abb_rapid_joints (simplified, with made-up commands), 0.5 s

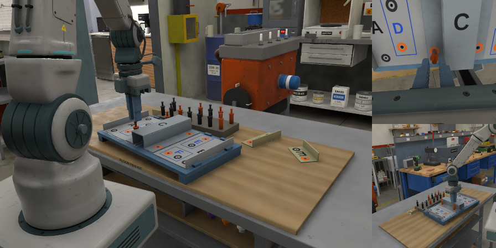R joints -9 10 5 131 -1 40 34, 404 84 976, -1 0 -100, -33 -95 0, 15. Torso joints 529. Camera -271 -437 1254, 83 44 -35, 45 -89 -5
MoveAbsJ [-8.7,10.2,5.4,130.6,-1.2,39.5,34.0], v10, fine, tool0;
g_MoveTo 14.6;
Set_torso [528.5];

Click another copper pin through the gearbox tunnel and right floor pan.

MoveAbsJ [-4.3,18.8,3.1,113.8,-1.2,47.7,27.2], v200, fine, tool0;
